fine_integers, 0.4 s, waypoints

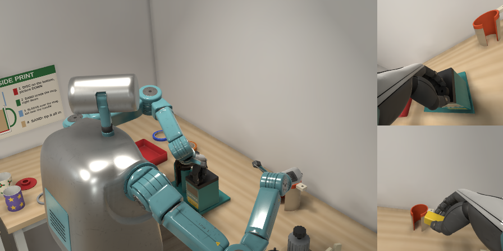R 537 -301 242, 29 58 -76, 95 -25 17, 19, tips 15 29 124, 21 63 125, 4 63 125. L 408 7 155, 0 0 -100, -88 -48 0, 21, tips 16 -28 124, 24 -65 125, 7 -64 125. Base. Camera -464 -1164 1172, 51 72 -47, 80 -60 -5
53732,-30134,24194,-20936,-17164,-9146,1881,1541,2884,12420,2091,6269,12535,388,6262,12536,40800,725,15508,26990,-16056,72,2066,1557,-2848,12417,2445,-6471,12507,652,-6356,12504,0,0,0

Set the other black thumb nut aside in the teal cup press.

53749,-30116,24202,-20936,-17163,-9144,387,1592,4483,11926,2005,5336,12214,466,5631,12321,40791,697,15505,26922,-16138,79,2820,1544,-2396,12426,2457,-6909,12520,651,-6742,12511,0,-11,1
